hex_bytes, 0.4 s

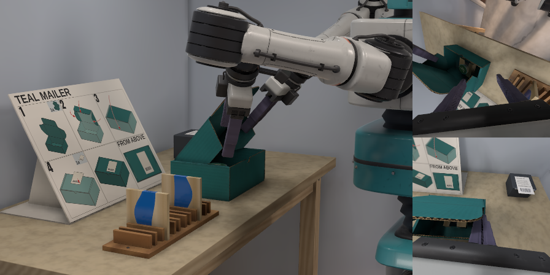R 109 280 1709, -58 76 28, 48 5 87, 2. L 48 259 1449, -13 83 53, 2 54 -84, 88. Base. Camera 423, 0 18 98, 100 0 0

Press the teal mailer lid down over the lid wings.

800800800800800800FFF7618338339D2976537502800800800
